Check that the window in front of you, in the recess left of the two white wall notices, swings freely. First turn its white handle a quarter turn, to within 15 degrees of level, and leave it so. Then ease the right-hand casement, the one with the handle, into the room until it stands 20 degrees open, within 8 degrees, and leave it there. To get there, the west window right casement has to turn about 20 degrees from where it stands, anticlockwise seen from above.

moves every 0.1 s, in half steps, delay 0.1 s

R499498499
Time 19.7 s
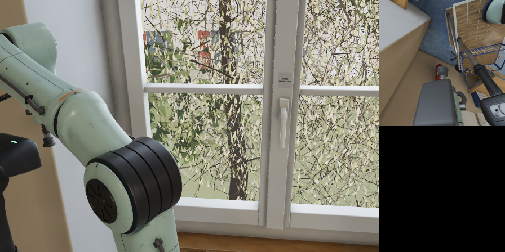C524 R425590437500600500560500420040e478569365

R511504506501498499500
R528512517506498497500
R546520531510496496500
R564528544516494493500
R577532548519494493500
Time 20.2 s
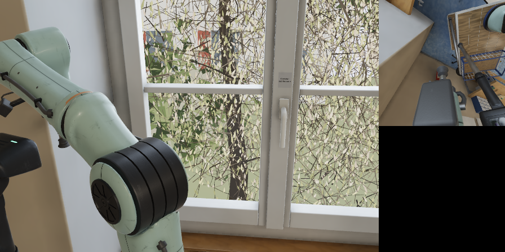C524 R432594443502600505562503421040e480569364

R584536550519494493500
R585536548520492492500
R585538548519492490500
R587538547519492490500
R587538547520492492500
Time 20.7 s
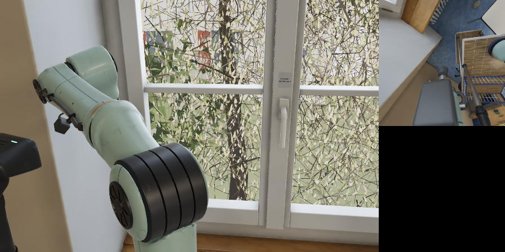C524 R456604457508597523567511427040e486568360

R588538545520492492500
R590538544521492490500
R588538545521490490500
R588538545521490490500
R585538545521492490500
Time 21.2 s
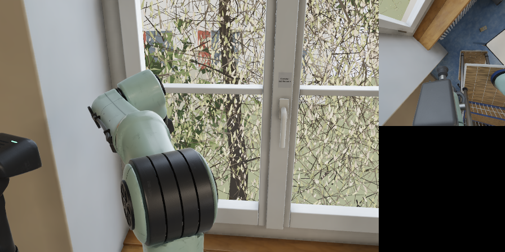C524 R481615471513590541575519436040e490568357

R587538547523492489500
R585538548521490488500
R585538548521490488500
R585536551524490488500
R585536554526488486500
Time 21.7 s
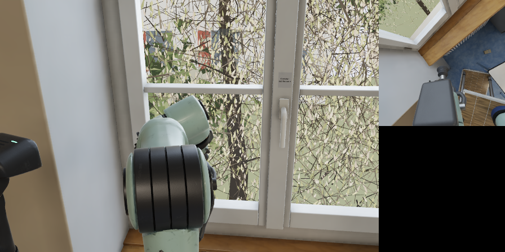C524 R505626484517578560582522447040e489568361

R582536557526488486500
R582534559524490485500e486510569
R580532562526490483500
R577530565530488482500
R579530568530488482500
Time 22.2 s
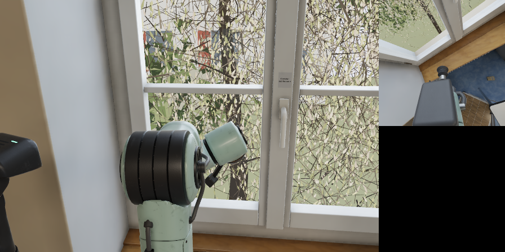C524 R527636501520560578590521461040e486571378

R574528573531488481500
R567526572533490479500
R557522570533490479500
R551518567533490479500
R547516563530492479500
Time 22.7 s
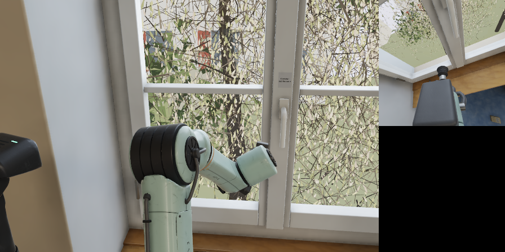C524 R546644520519531593596513476040e485581406

R537512559530492479500
R529508553530492482500
R522506540526494486500
R514504529520496489500
R507502516513498493500
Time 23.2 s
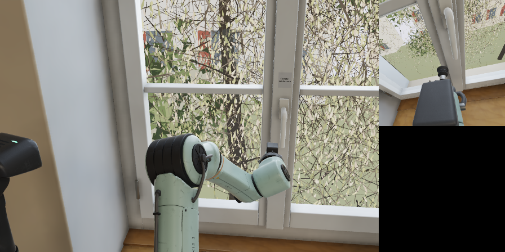C524 R555647535515504599599502485040e489597427

R501498504
R499496499
hold
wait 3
R497494494
hold
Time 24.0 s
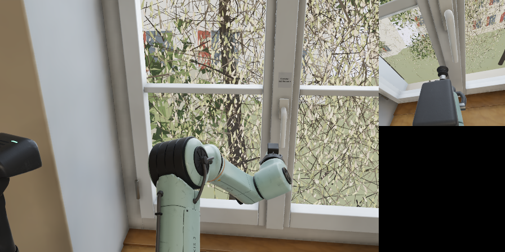C524 R556648537515500599599500485040e489600431

hold
hold
R503496514e497512511
R507494533
R508496545
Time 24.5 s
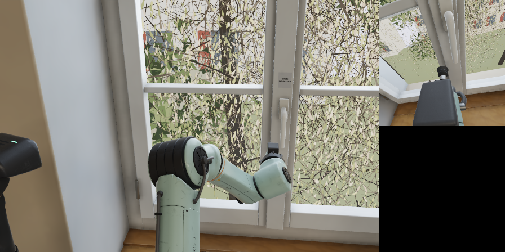C524 R556647538515500599599500485040e489601431

R510496551
R510496551
R508496545
R511496531
R515496519
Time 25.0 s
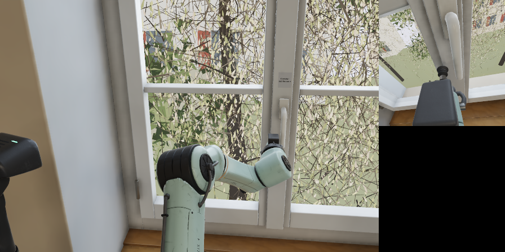C524 R559647552515500599599500485040e493609438

R523496506
R531498498
R540496492
R545494489e527510505
R555488485e532510502
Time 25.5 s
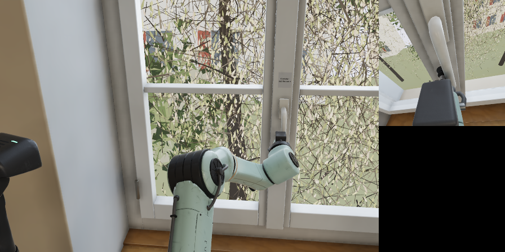C524 R566647554515500599599500485040e498613440

R560480484
R561470486500500500500
R557460487
R550454488
R541450488
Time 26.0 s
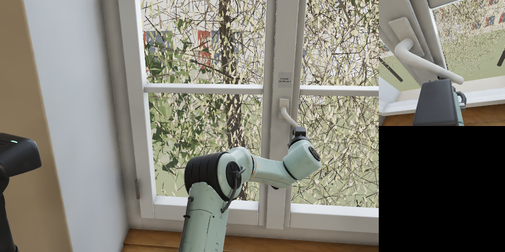C524 R580641552515500599599500485040e507614440

R531452489
R523454492
R516460493
R509466494
R503478494
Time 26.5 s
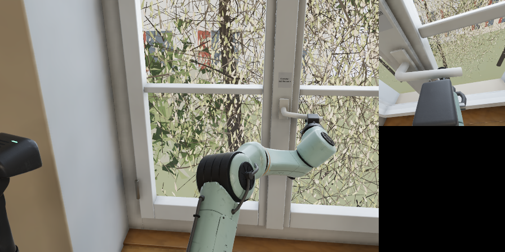C524 R587631551515500599599500485040e513612437

hold
hold
R494506497
R486520500e487508510
R467544504e474510517
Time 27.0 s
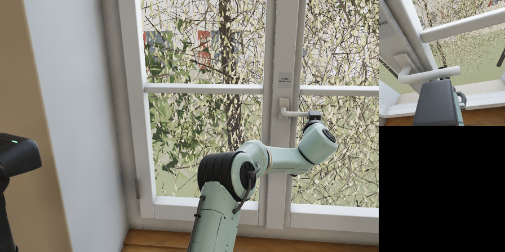C524 R588629551515500599599500485040e513611436

R452554508
R439552512
R432548516500500500460
R437536519
R450524520
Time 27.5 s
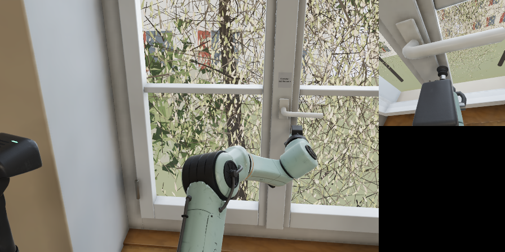C524 R574643554515500599599500485040e504614440

R467510521
R481502521
R495498515
R500498511
R500496506
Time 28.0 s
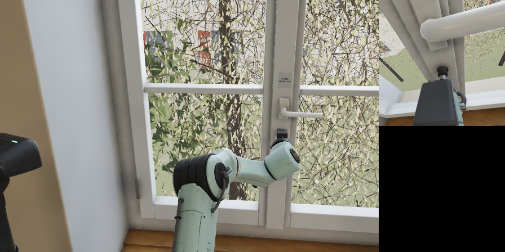C524 R567647560515500599599500485000e500617443

hold
hold
R497496491500498500500
R496496482
R495496472500494500500e495482489
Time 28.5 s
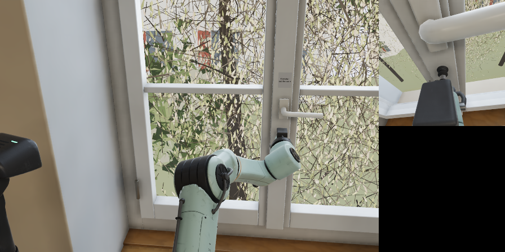C524 R567647560514500599599500486000e500617443

R494496465500492500500
R494496456500490500500
R495496449500490500500
R495496443500488500500
R497496439500486500500
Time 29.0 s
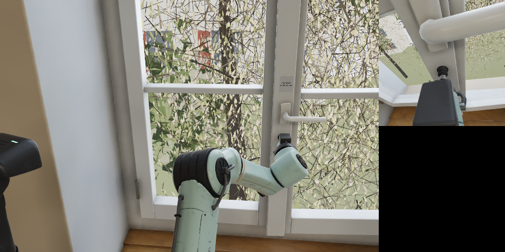C524 R566647549506500600600500494000e500610438

R500496436500486500500
R501496435500486500500
R503498436500484500500e513476476
R505498439500484500500
R507498444500486500500
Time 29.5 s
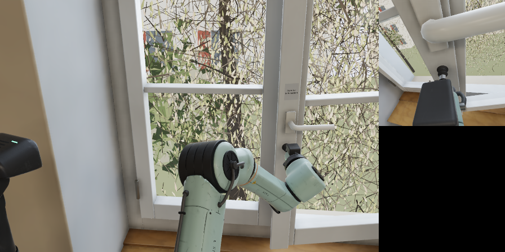C524 R566647532492500600600500508000e504601430

R508498448500488500500
R506498455500490500500
R506498463500492500500
R503498475500494500500
R502498484500496500530
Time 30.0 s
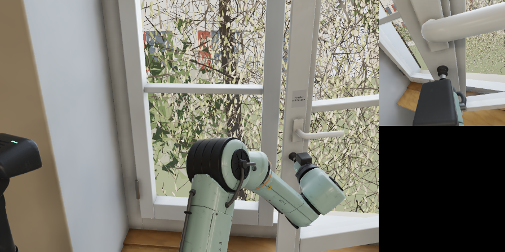C524 R568647518482500598598500518000e509597425

R502498493
hold
hold
hold
hold
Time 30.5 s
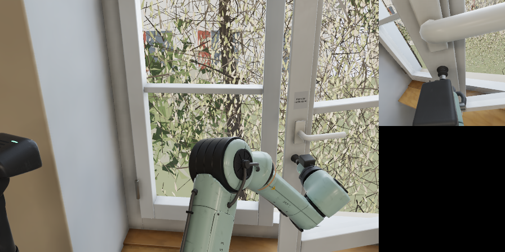C524 R569647516480500598598500520040e510597424

hold
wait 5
R500496483
R503496466
R508496442e499484482
R513498421
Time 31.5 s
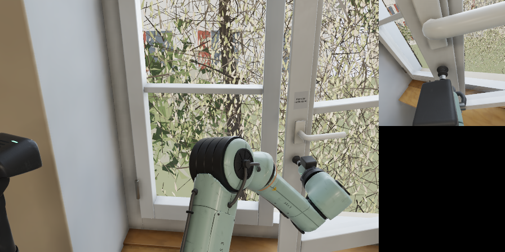C524 R569647513480500598598500520040e510596423

R516496410
R516498410
R513498424
R508498445e503490483
R503498472
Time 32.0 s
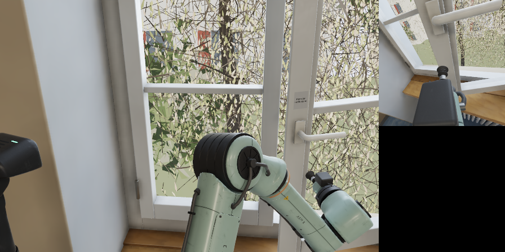C524 R574647491480500598598500520040e512590414

R499496490
hold
hold
R499498499
hold
hold
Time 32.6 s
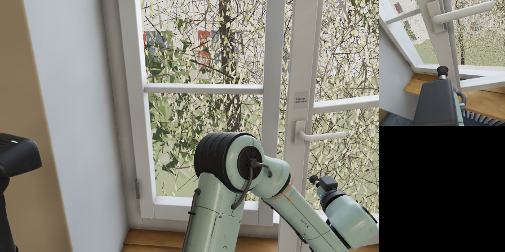C524 R575647487480500598598500520040e512589413

hold
hold
hold
hold
hold
hold
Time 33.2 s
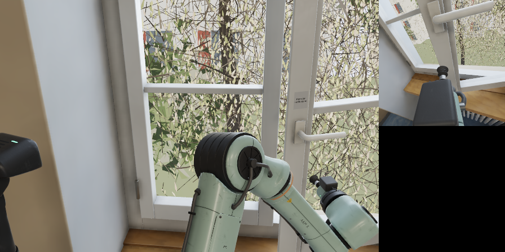C524 R575647488480500598598500520040e513589413

hold
hold
hold
hold
hold
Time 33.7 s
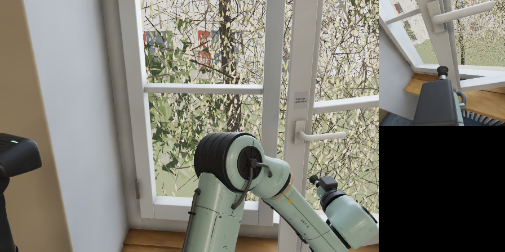C524 R575647488480500598598500520040e512589414

done
